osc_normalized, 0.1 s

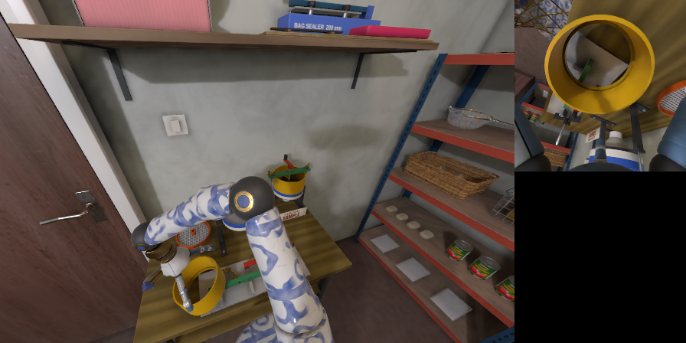R 409 241 980, 0 -27 -96, 100 2 -1, 142, tips 0 -108 127, 96 55 129, -93 54 130. Base. Camera 25 123 1622, 80 -27 -53, -32 -95 0

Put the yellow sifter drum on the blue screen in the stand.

[-0.001, 0.001, -0.018, 0.000, 0.000, 0.000, -1.00, 0.000, 0.000, 0.000, 0.000, 0.000, 0.000, 0.000, 0.000, 0.000, 0.000, 0.000, 0.000]
